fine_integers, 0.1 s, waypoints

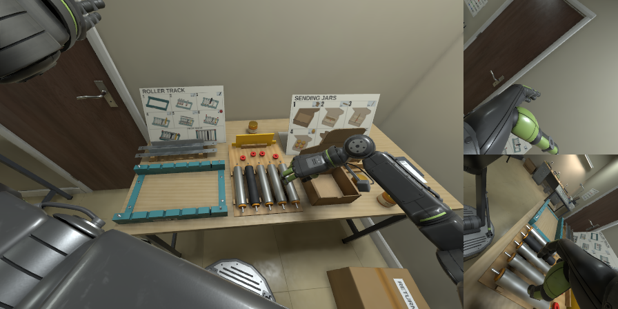R 466 -88 131, 14 13 -98, -42 91 6, 60, tips 15 9 124, 24 82 125, 6 86 125, -10 40 66, -21 39 60. L 383 341 621, 99 -15 3, -14 -99 -2, 96, tips 15 12 123, 21 -106 124, 4 -106 125, -13 -107 122, -28 -104 102. Base. Head 20 48. Camera 96 28 625, 62 23 -75, 34 -94 0
46598,-8834,13054,-6254,29029,1448,6005,1514,868,12440,2370,8173,12546,603,8573,12538,-1010,4006,6632,-2140,3878,6012,38303,34083,62150,21234,-1755,21838,9600,1502,1195,12310,2112,-10563,12425,398,-10616,12531,-1256,-10692,12153,-2815,-10435,10223,0,0,0,3476,8461

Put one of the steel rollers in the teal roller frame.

47711,-9038,11337,-6429,29439,1774,5064,1504,1331,12439,2364,7812,12532,605,8162,12534,-1015,3978,6653,-2155,3895,6027,38270,34091,62164,21211,-1769,21865,9600,1501,1195,12310,2112,-10562,12425,398,-10616,12531,-1257,-10692,12153,-2816,-10435,10223,-2,0,0,3476,8461
